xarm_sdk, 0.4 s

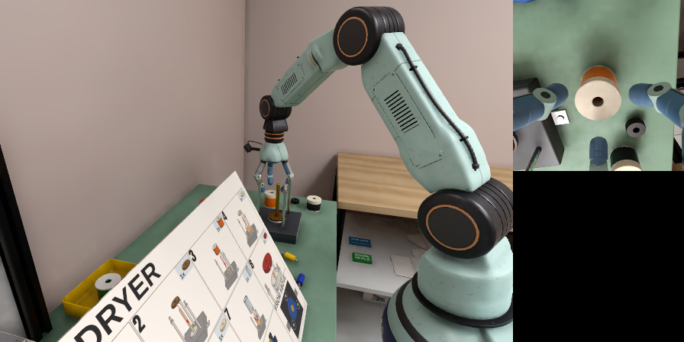R 382 -325 73, 0 0 -100, -63 -78 0, 60, tips 0 -38 147, 33 19 147, -32 19 147. Base. Camera 203 543 448, 24 -91 -35, -96 -27 3
arm.set_servo_cartesian([381.7, -325.3, 72.9, 179.9, 0.1, -38.9])
arm.set_gripper_position(357)
arm.move_thumb(0.0, -38.0, 146.5)
arm.move_index(32.6, 19.3, 146.6)
arm.move_middle(-32.5, 18.9, 146.8)
base.move(0.0, 0.0, 0.0)

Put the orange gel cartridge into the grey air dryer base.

arm.set_servo_cartesian([381.9, -324.5, 46.4, 179.9, 0.1, -38.9])
arm.set_gripper_position(356)
arm.move_thumb(0.0, -38.1, 146.5)
arm.move_index(32.6, 19.4, 146.5)
arm.move_middle(-32.4, 18.8, 146.7)
base.move(-0.1, -0.2, 0.0)
